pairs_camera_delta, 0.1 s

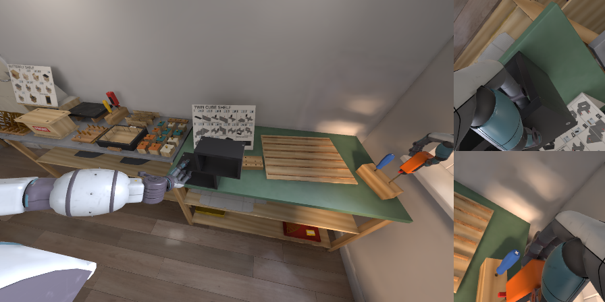R 840 27 662, 3 65 76, 27 -74 62, 32, tips -1 30 150, 32 77 153, 8 88 155. L -208 77 802, 40 -65 65, 0 -71 -71, 10, tips 21 -35 154, 30 -65 153, 6 -66 153. Base. Camera 755, 0 -71 -71

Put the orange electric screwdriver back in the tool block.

R: position x=+0 y=+4 z=+4 rotation rx=-0.1 ry=+0.1 rz=-0.1 grip=-15 thumb thumb_x=+14 thumb_y=+38 thumb_z=-11 index index_x=-2 index_y=-19 index_z=-7 middle middle_x=+0 middle_y=-17 middle_z=-6 | L: position x=+0 y=+0 z=+1 rotation rx=+0.0 ry=-0.1 rz=+0.1 grip=-10 thumb thumb_x=+0 thumb_y=-19 thumb_z=-5 index index_x=-1 index_y=+11 index_z=-5 middle middle_x=+0 middle_y=+3 middle_z=-1
